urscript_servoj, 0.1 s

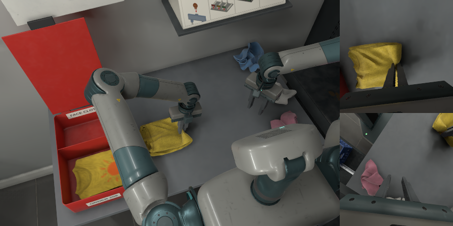R joints 109 53 -111 133 -86 78 -42, 451 -247 143, 1 0 -100, 86 50 1, 39. L joints 102 12 -124 108 -87 64 91, 520 53 19, 0 14 -99, 0 -99 -14, 7. Torso joints 634. Base. Camera -87 232 1126, 54 -12 -83, -30 -95 -6
servoj([1.9052, 0.9163, -1.9417, 2.3194, -1.5010, 1.3599, -0.7395]) # right
rq_move(177) # right
servoj([1.7843, 0.2098, -2.1669, 1.8780, -1.5187, 1.1213, 1.5931]) # left
rq_move(241) # left
set_torso([0.634])
set_base([0.000, 0.000, 0.0000])

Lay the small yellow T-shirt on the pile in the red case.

servoj([1.7882, 0.2116, -2.1669, 1.8806, -1.5159, 1.1250, 1.5926]) # left
rq_move(244) # left
set_base([0.000, 0.000, -0.0002])
